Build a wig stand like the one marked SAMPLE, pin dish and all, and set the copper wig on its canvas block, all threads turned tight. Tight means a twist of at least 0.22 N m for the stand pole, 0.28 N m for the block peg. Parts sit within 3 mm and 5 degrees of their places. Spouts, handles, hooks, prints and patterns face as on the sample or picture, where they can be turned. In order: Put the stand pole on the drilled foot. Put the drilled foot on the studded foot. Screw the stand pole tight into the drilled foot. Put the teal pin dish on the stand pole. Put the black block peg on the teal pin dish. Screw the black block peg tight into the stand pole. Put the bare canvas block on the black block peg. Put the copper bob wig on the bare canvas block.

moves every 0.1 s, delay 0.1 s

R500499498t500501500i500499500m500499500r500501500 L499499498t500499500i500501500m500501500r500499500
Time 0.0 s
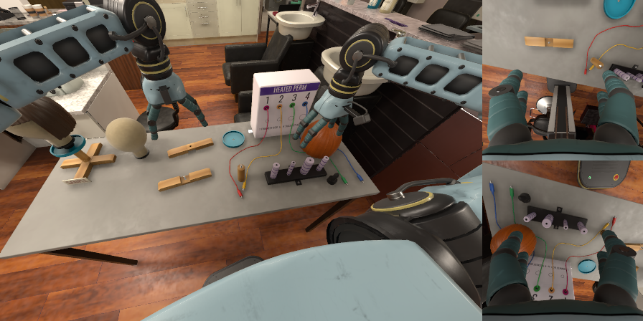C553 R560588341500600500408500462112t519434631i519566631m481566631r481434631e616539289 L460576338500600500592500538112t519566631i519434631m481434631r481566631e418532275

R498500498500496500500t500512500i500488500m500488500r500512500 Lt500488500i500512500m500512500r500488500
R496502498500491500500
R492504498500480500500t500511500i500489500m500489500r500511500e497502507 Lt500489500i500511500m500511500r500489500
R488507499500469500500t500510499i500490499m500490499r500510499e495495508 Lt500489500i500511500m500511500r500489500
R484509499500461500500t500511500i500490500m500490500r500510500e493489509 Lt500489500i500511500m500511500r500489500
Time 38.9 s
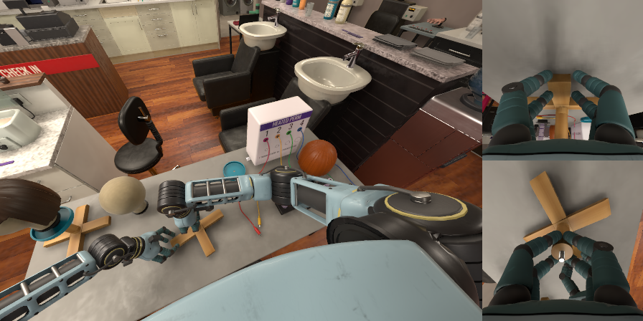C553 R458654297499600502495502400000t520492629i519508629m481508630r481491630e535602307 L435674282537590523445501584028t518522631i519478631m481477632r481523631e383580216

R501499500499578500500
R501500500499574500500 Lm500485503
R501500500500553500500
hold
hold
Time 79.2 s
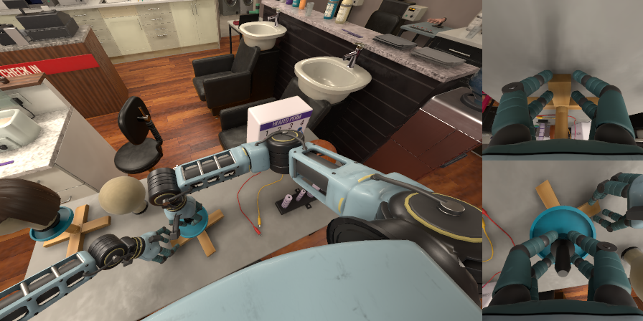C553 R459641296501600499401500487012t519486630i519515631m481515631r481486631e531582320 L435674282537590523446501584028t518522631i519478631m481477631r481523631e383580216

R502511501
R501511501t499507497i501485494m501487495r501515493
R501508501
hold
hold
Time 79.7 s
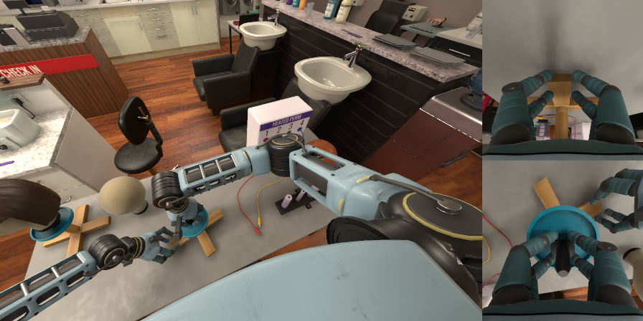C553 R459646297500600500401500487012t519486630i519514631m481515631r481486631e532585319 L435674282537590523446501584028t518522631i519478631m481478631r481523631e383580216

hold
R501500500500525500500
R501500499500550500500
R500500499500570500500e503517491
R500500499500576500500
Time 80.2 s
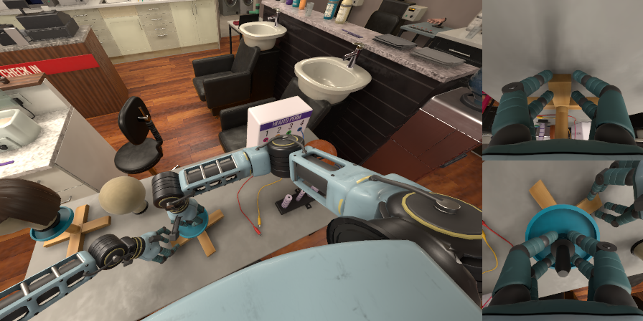C553 R459646297500600500402500519012t519486630i519514631m481515631r481486631e532587318 L435674282537590523446501584028t518522631i519478631m481478631r481523631e383580216

R500500500500577500500
R500500500500577500500e503520487
R500500500500577500500
R500500500500577500500
R500500500500578500500e502520484 Lm500493502
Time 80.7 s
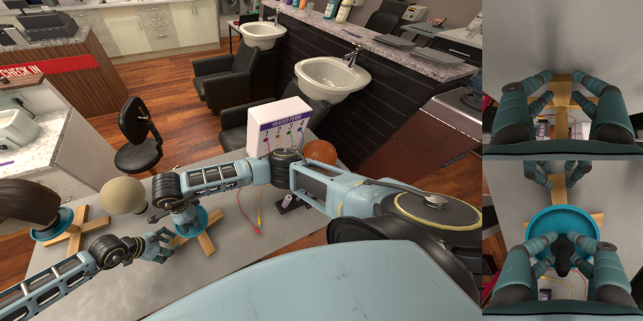C553 R459646297500600500473500596012t519486630i519514631m481515631r481486631e533595313 L435674282537590523446501584028t518522631i519478631m481478631r481523631e383580216

R500501500500578500500e501514488
R500501500501578500500e500508493
R501500500501577500500e500503497
R501500500501577500500e500500500
R501500500500577500500e500500500
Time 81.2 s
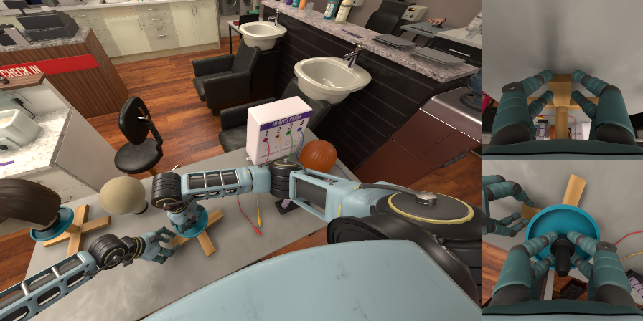C553 R459646297500600500575500566012t519486630i519514631m481515631r481486631e533599310 L435674282537590523446501584028t518522631i519478631m481478631r481523631e383580216

R501500500500577500500e499500500
R501500500500578500500e499500500
R501500500500578500500e499499501
R501500500500578500500e500500500
R501500500500577500500e500500499 Lm500493503
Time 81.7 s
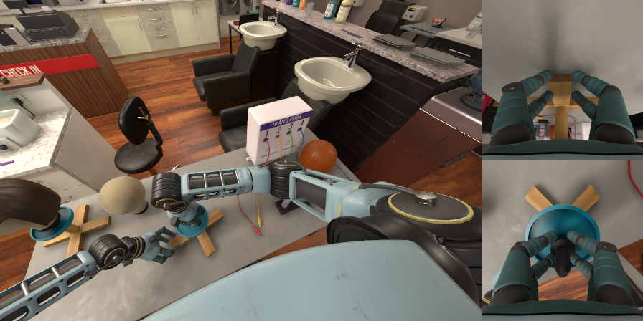C553 R459646297500600500592500461012t519486630i519514631m481515631r481486631e533599310 L435674282537590523446501584028t518522631i519478631m481477631r481523631e383580216

R501500500500577500500e500500500
R500500500500577500500e499499500
R501501500500578500500e500501500
R501500500500578500500e500500500
R501500500500578500500
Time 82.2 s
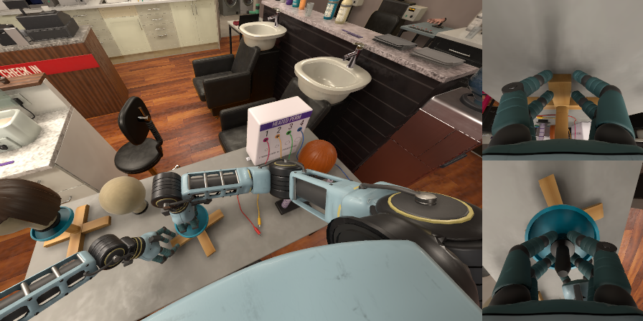C553 R459646297500600500506500400012t519486630i519514631m481515631r481486631e533599310 L435674282537590523446501584028t518522631i519478631m481478631r481523631e383580216

R500500500500577500500
R500500500500573500500
R501500500500553500500
hold
hold
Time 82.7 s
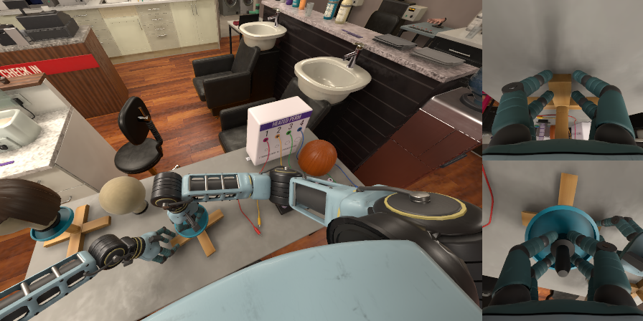C553 R459646297500600499420500440012t519486630i519514631m481515631r481486631e534604305 L435674282537590523446501584028t518522631i519478631m481478631r481523631e383580216

R501500500500502500500
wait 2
Rt500503499i500493497m500493497r500507497
Rt500499500i500499500m500501500r500500501
Rt500498500i500502500m500502500r500498500
Rt500496500i500504500m500504500r500496500
Rt500492500i500509499m500507500r500492499
Rt500491501i500510500m500508500r500490500
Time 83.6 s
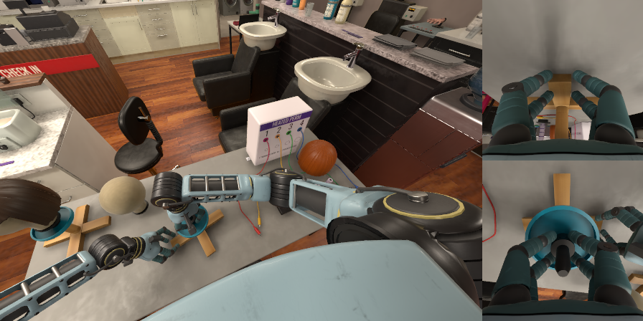C553 R459646297500600499418500443018t519483630i519517631m481518631r481483631e534604305 L435674282537590523446501584028t518522631i519478631m481478631r481523631e383580216

Rt500494501r500493500
R500500499i500503500m500503500r500497500 Lm500493502
R500500499500487500500
R500500499500463500500i500499500
R501500500500441500500
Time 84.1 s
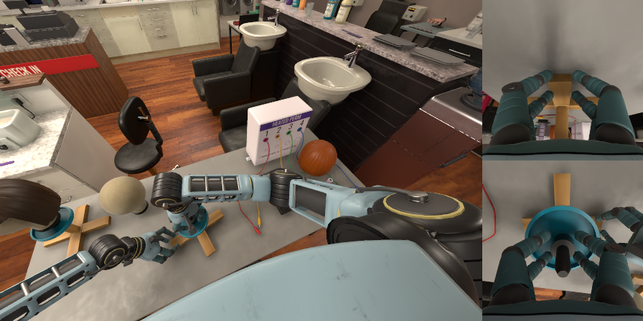C553 R459646297500600499422500438034t519475631i519525631m481524631r481476631e533603306 L435674282537590523446501584028t518522631i519478631m481478631r481523631e383580216

R501500501500428500500
R501500501500424500500
R501499500500423500500
R501499500500423500500
R501499500500423500500
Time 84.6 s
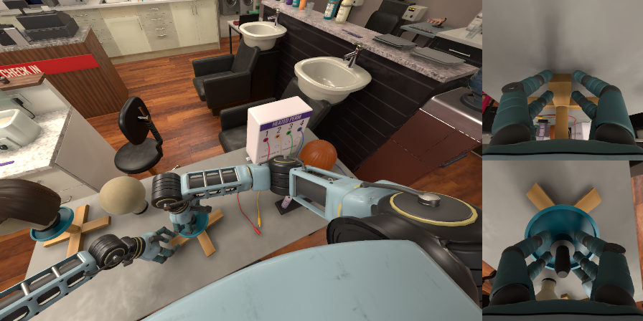C553 R459646297500600500513500401033t519475631i519524631m481524631r481476631e533594313 L435674282537590523446501584028t518522631i519478631m481477631r481523631e383580216

R500500500499423500500
R500500500499423500500 Lm500493503
R501500500500423500500
R501499500500423500500
R501499500500422500500
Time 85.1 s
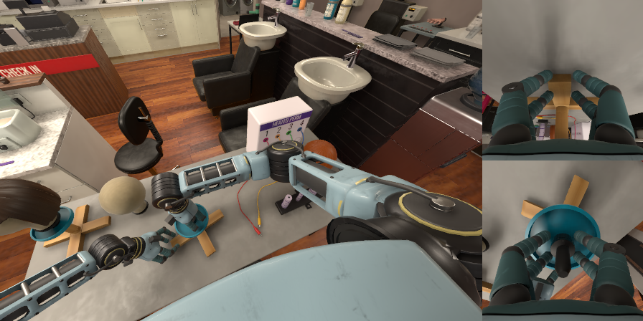C553 R459646297500600500595500468033t519475631i519524631m481524631r481476631e532586318 L435674282537590523446501584028t518522631i519478631m481478631r481523631e383580216

R501499500500422500500e497485507
R501500500499422500500
R501500500499423500500
R500500500499423500500
R500499500500423500500
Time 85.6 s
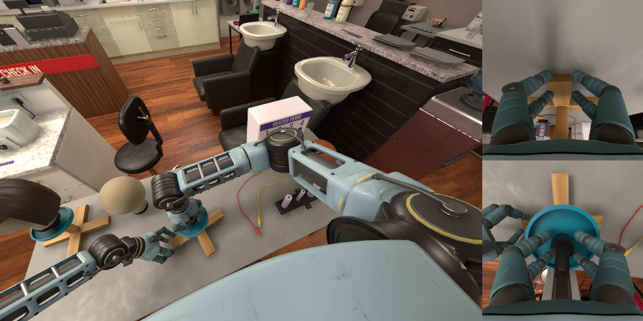C553 R459646297500600500570500571033t519475631i519524631m481524631r481476631e530579321 L435674282537590523446501584028t518522631i519478631m481478631r481523631e383580216

R500499500500423500500
R501499500500423500500
R501500500499422500500
R501500500499422500500
R501500500499422500500
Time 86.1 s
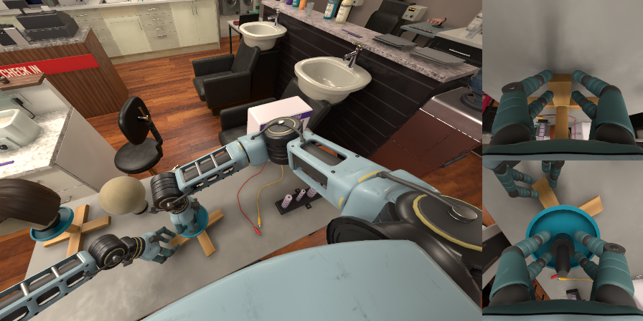C553 R459646297500600500467500594033t519475631i519524631m481524631r481476631e528573323 L435674282537590523446501584028t518522631i519478631m481478631r481523631e383580216

R501499500500423500500
R501499500500423500500
R500499500500423500500
R500500500500436500500
R500500500500460500500
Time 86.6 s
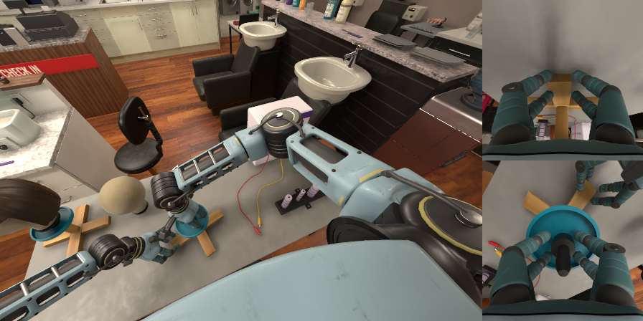C553 R459646297500600500401500512033t519475631i519524631m481524631r481476631e527568323 L435674282537590523446501584028t518522631i519478631m481478631r481523631e383580216

R501500500500482500500
R501500500
hold
hold
Rt500505500i500495500m500496500r500504500
hold
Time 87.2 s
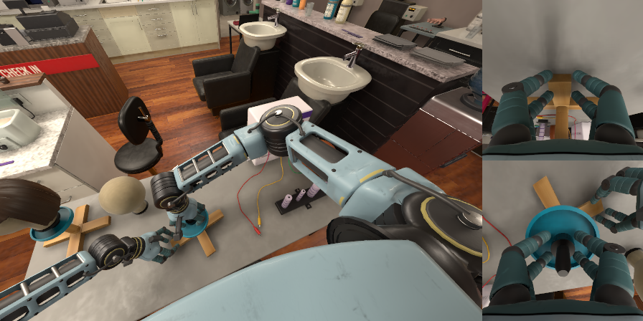C553 R459646297500600500401500487033t519475631i519524631m481524631r481476631e527568323 L435674282537590523446501584028t518522631i519478631m481478631r481523631e383580216

Rt500505500m500496500r500504500
R500500500500504500500t500505500i500495500m500496500r500504500
R500500500500525500500t500505500i500495500m500496500r500504500e502507499
R500500500500549500500t500505500m500496500r500504500
R501500500500567500500i500495500m500496500r500504500
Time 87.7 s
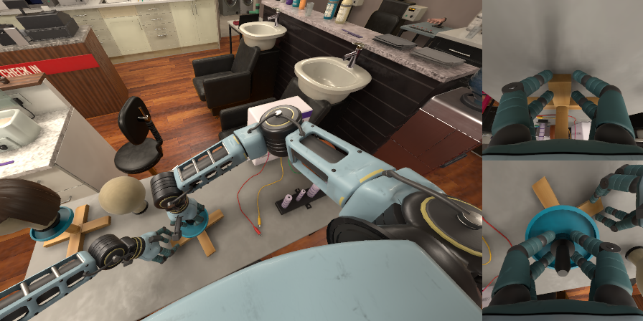C553 R459646297500600500400500501018t519483631i519517631m481519631r481482631e527570323 L435674282537590523446501584028t518522631i519478631m481478631r481523631e383580216

R501500500500575500500t500500499i500501500m500496500r500504500
R501500500500577500500t500504499i500495499m500495499r500504499
R501500500500577500500t500508497i500490496m500490496r500509497
R501500500500577500500t500511496i500485494m500486494r500513495
R501500500500577500500
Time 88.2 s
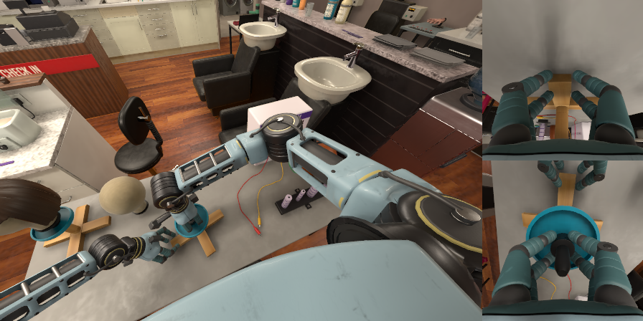C553 R459646297500600500453501588013t519485631i519515631m481516631r481484631e528574322 L435674282537590523446501584028t518522631i519478631m481478631r481523631e383580216

R501500500501578500500r500512495
R501500500501578500500
R501500499501578500500e504515496
R501500500500578500500
R501500499500577500500
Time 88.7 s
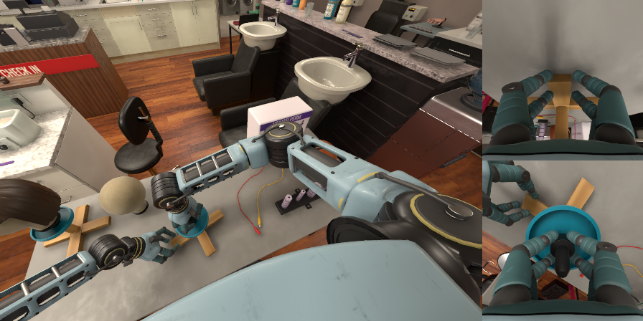C553 R459646297500600500559500581011t519487630i519514630m481515630r481485630e530580321 L435674282537590523446501584028t518522631i519478631m481478631r481523631e383580216

R500499500500577500500
R500499499501577500500
R500500499501578500500e504518492
R501500499501578500500
R501500500500578500500 Lm500493502
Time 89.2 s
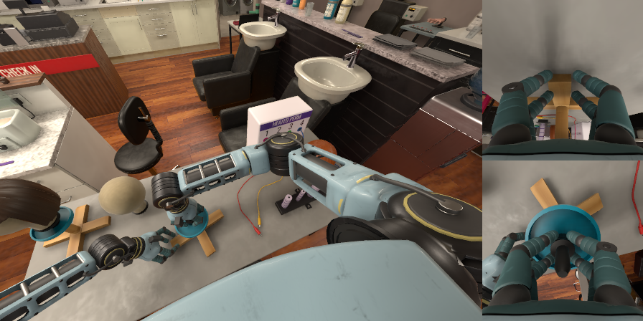C553 R459646297500600500599500483010t519487630i519514630m481515630r481485630e532586318 L435674282537590523446501584028t518522631i519478631m481478631r481523631e383580216

R500500500500577500500
R500499500500577500500
R500499499500578500500
R500500499500578500500e502521485
R500500499500578500500
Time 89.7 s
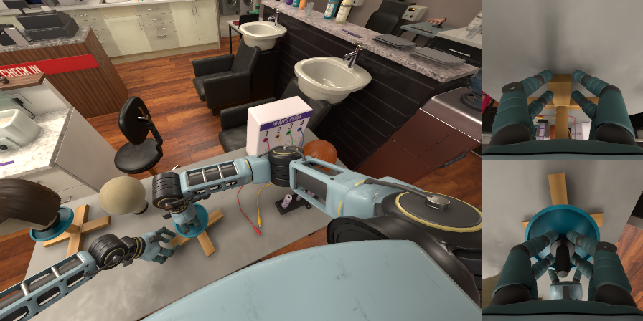C553 R459646297500600500528500404010t519487630i519513630m481515630r481485630e533594314 L435674282537590523446501584028t518522631i519478631m481478631r481523631e383580216

R500500499500577500500
R500499500500577499500
R500499500500573499500
R501499500500553500500
R501499500501529500500
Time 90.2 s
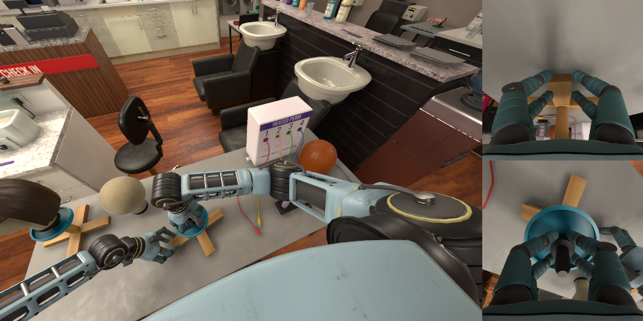C553 R458646297500600499428500431010t519487630i519513630m481515630r481485630e533602307 L435674282537590523446501584028t518522631i519478631m481478631r481523631e383580216

hold
Rt499505498i500492497m500492497r500507497 Lm500494503
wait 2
Rt499504499i500494498m500493498r500506498
Rt499498500i500500499m500499499r500500499 Lm500493503
Rt499492501i500508501m500506501r500494501
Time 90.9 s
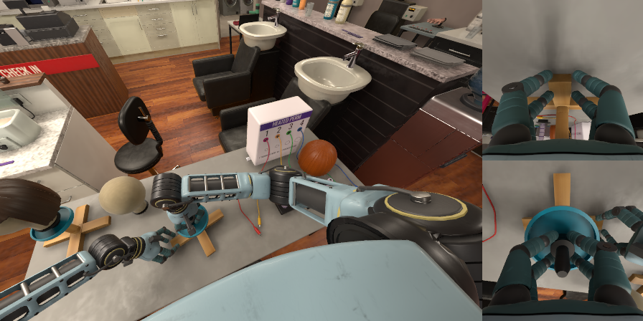C553 R459646297500600500418500443011t519486630i519514630m481516630r481485630e533602306 L435674282537590523446501584028t518522631i519478631m481478631r481523631e383580216

R501500500t500490501i500510501m500508501r500492501
Rt500490501i500510501m500508501r500491501
Rt500494500
Rt500498500i500503500m500502500r500497500
hold
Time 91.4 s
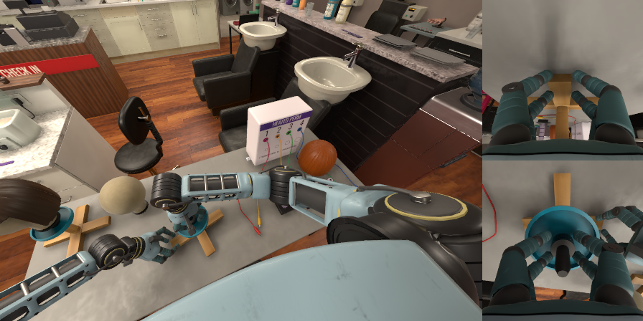C553 R459646297500600500418500443033t519475631i519524631m481524631r481475631e533602306 L435674282537590523446501584028t518522631i519478631m481478631r481523631e383580216

R500500499499487500500t500501500r500501500
R500500500499463500500i500499500
R501499500500441500500
R501499500500428500500
R501499500500424500500
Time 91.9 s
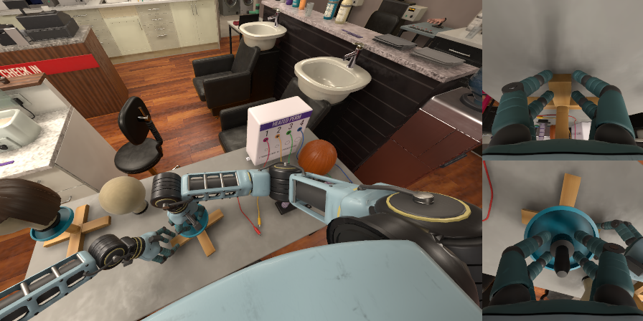C553 R459646297500600500449500414032t519476631i519524631m481524631r481476631e533598310 L435674282537590523446501584028t518522631i519478631m481478631r481523631e383580216

R501500500499423500500e499482514
R501500500499423500500
R501500500499422500500 Lm500492502
R501499500500422500500
R500499500500422500500
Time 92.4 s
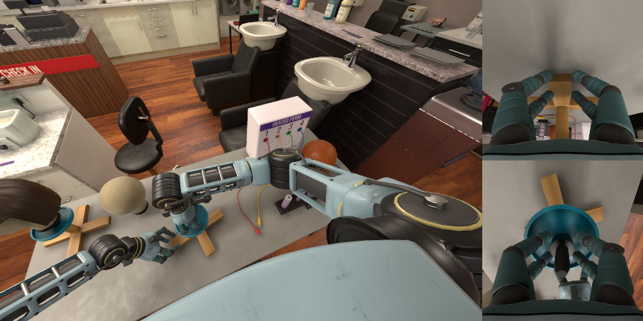C553 R459646297500600500555500416032t519476631i519524631m481524631r481476631e532590316 L435674282537590523446501584028t518522631i519478631m481478631r481523631e383580216

R500499500500423500500
R501499500499423500500
R501500500499423500500
R501500500499423500500
R501500500500423500500 Lm500493503
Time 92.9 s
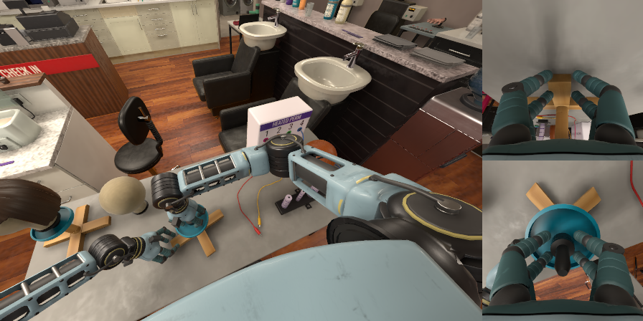C553 R459646297501600500599499512032t519476631i519524631m481524631r481476631e531582320 L435674282537590523446501584028t518522631i519478631m481477631r481523631e383580216

R501499500500423500500e497487505
R501499500499422500500
R500499500499422500500
R500499500499422500500
R501500500499423500500
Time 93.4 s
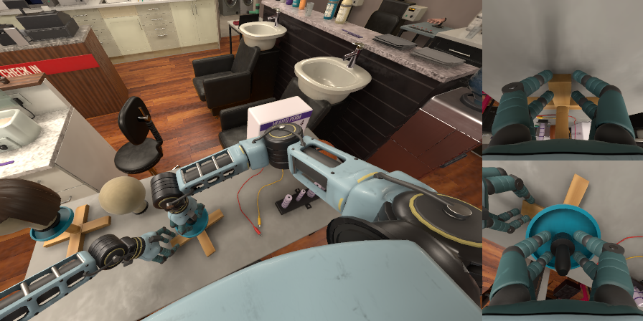C553 R459646297501600500532500595032t519476631i519524631m481524631r481476631e529576322 L435674282537590523446501584028t518522631i519478631m481478631r481523631e383580216

R501500500500423500500
R501500500500423500500
R501500500500423500500
R500499500499423500500
R500499500499422500500
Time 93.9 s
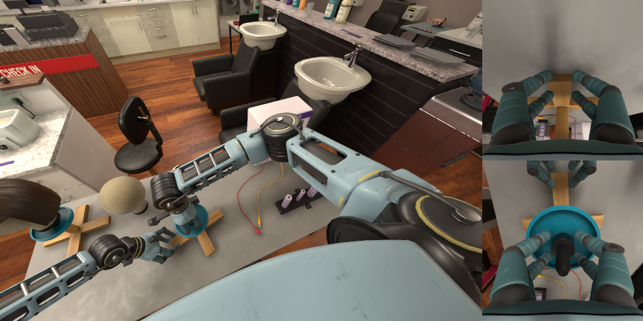C553 R459646297500600500429500571032t519476631i519524631m481524631r481476631e527571323 L435674282537590523446501584028t518522631i519478631m481478631r481523631e383580216

R500499500499422500500
R501500500500436500500
R501500500500460500500
R501500500500482500500
hold
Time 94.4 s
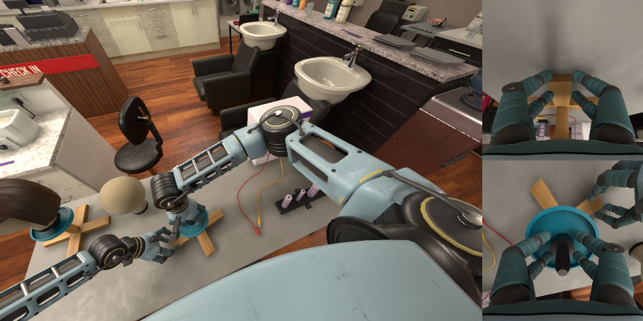C553 R459646297500600500401500489032t519476631i519524631m481524631r481476631e527568323 L435674282537590523446501584028t518522631i519478631m481478631r481523631e383580216

hold
hold
Rt500505500i500495500m500495500r500505500
hold
Rt500505500i500495500m500495500r500505500
R500500500500504500500t500505500i500495500m500495500r500505500
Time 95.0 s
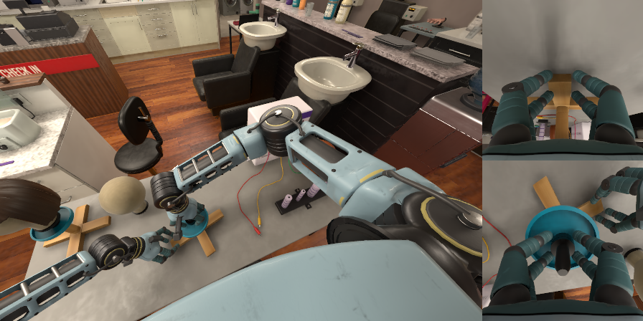C553 R459646297500600500401500487024t519480631i519520631m481521631r481480631e527568323 L435674282537590523446501584028t518522631i519478631m481478631r481523631e383580216

R500501500500525500500t500505500i500495500m500495500r500505500
R501501500500549500500t500505500i500495500m500495500r500505500e503510499
R501500500500567500500t500500499i500499500m500497500r500501500
R501500500500575500500t500504498i500494498m500494498r500505498
R501500500500577500500t500507497i500488495m500489495r500510496
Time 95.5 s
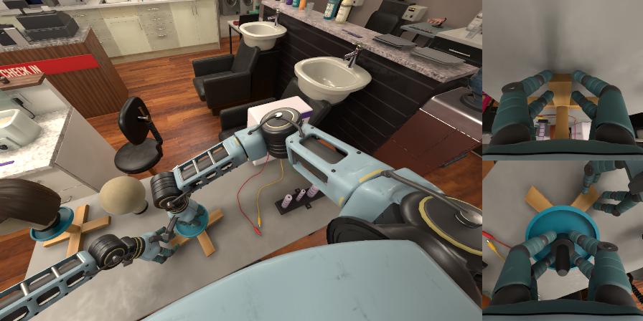C553 R458646297500600500408500540018t519483631i519517632m481517632r481484631e527571323 L435674282537590523446501584028t518522631i519478631m481478631r481523631e383580216

R501500500500578500500t500511496i500484493m500485493r500515494
R501500500501578500500m500487494
R501500500501577500500
R501500500501577500500
R501500500500577501500
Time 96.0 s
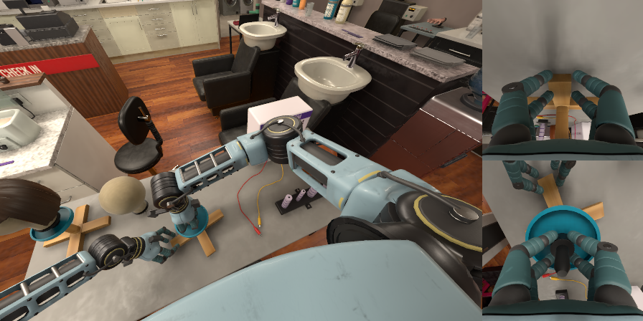C553 R459646297501600500495500600013t519486630i519515630m481514630r481485631e529575322 L435674282537590523446501584028t518522631i519478631m481478631r481523631e383580216

R500499500500578501500i500486495e505516496
R501499500500578500500
R500499500500578500500
R500500500501578500500
R500500500501577500500
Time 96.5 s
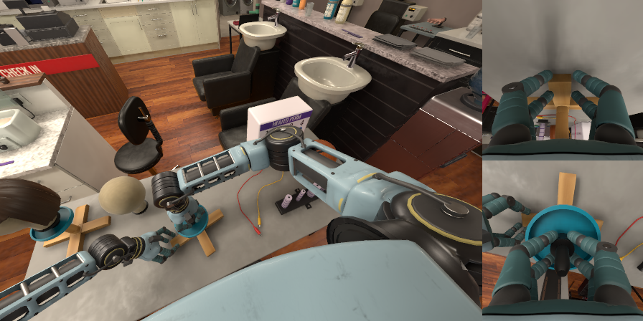C553 R459646297500600499588500548012t519486630i519514631m481514630r481485631e531582320 L435674282537590523446501584028t518522631i519478631m481478631r481523631e383580216

R501500499500577500500 Lm500492502
R501499500500577500500
R501500500500578500500e503519490
R501500500500578500500
R501500499500578500500
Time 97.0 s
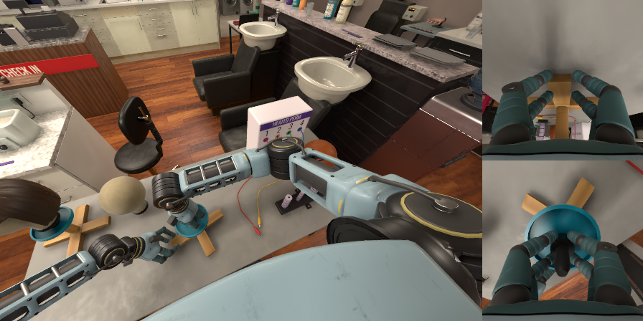C553 R459646297500600500581500442012t519486630i519514631m481514630r481485631e532589317 L435674282537590523446501584028t518522631i519478631m481477631r481523631e383580216

R501499500500578500500
R501500500500577500500t499507498i500486494
R501500500500577500500 Lm500493503
R501500499500577500500
R501500499500578500500
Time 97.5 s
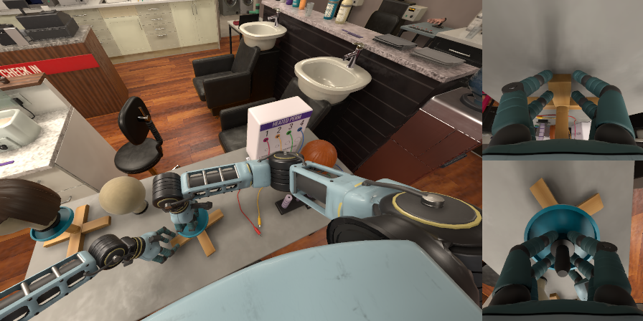C553 R459646297500600500484500401012t519486630i519514631m481514630r481485631e533597311 L435674282537590523446501584028t518522631i519478631m481477631r481523631e383580216

R501500500500574500500e500521480
R501500500500553500500
R501500500500529500500
hold
Rt499504499i501491497m501492498r501509497
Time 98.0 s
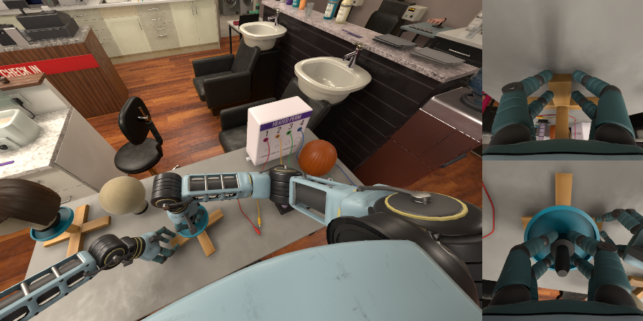C553 R458646297500600500418500443012t519486630i519514631m481514630r481486631e533602306 L435674282537590523446501584028t518522631i519478631m481478631r481523631e383580216

hold
Ri501490496r501509496
Rt500502499i500495498m500496498r500505498
Rt500501500i500499500m500500499r500501500
Rt500498500i500502500m500502500r500498500
Rt500496500i500504500m500504500r500496500
Rt500491500i500508500m500508500r500492500
Rt500490500i500509500m500509500r500491500
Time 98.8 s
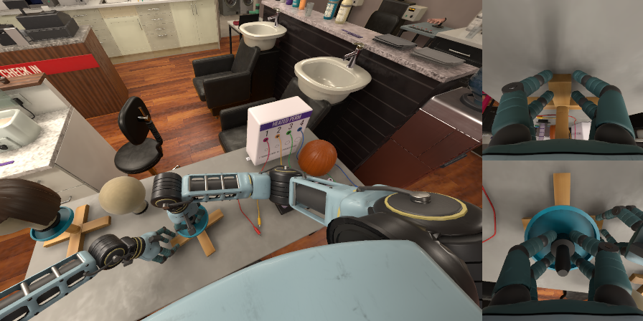C553 R459646297500600500417500444021t519482631i519519631m481519631r481481631e533602306 L435674282537590523446501584028t518522631i519478631m481478631r481523631e383580216

Rm500508500
Rt499498500i500503500m500503500r500497500
R500499499500486500500i500500499
R500499499500463500500i500499500m500499500
R500499500500440500500
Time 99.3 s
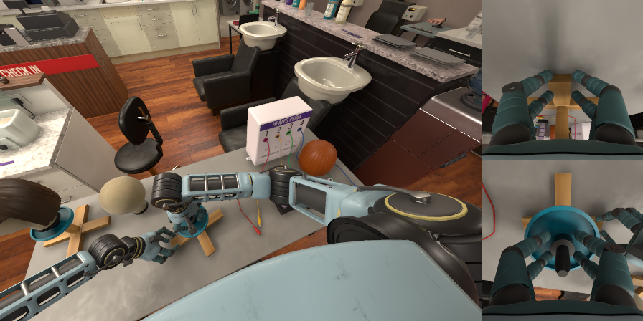C553 R458646297500600500426500433033t518476631i519525631m481525631r481475631e533601307 L435674282537590523446501584028t518522631i519478631m481478631r481523631e383580216

R501500500500428500500
R501500500500424500500
R501500500500423500500
R501500500499423500500
R501499500499423500500
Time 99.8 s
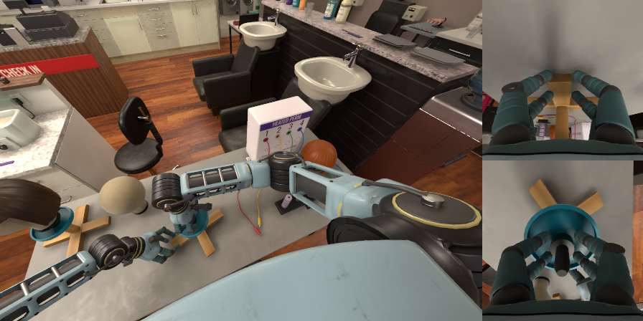C553 R458646297500600500524500403032t518476631i519524631m481524631r481475631e533593314 L435674282537590523446501584028t518522631i519478631m481478631r481523631e383580216

R501499500500423500500
R501499500500422500500
R501500500500422500500
R500500500500422500500
R500500500500423500500e497486506 Lm500492503
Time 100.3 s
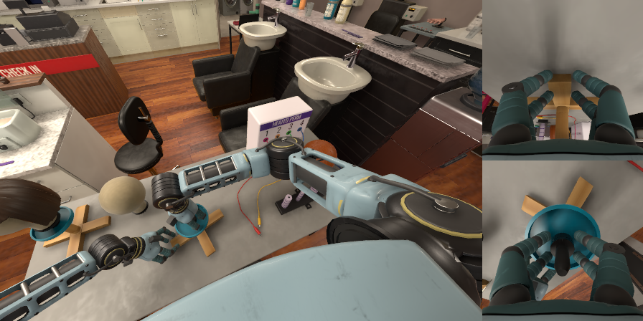C553 R458646297500600500598500479032t518476631i519524631m481524631r481475631e531585319 L435674282537590523446501584028t518522631i519478631m481478631r481523631e383580216

R501499500500423500500
R501499500500423500500
R501499500500423500500
R500500500499423500500
R500500500500423500500
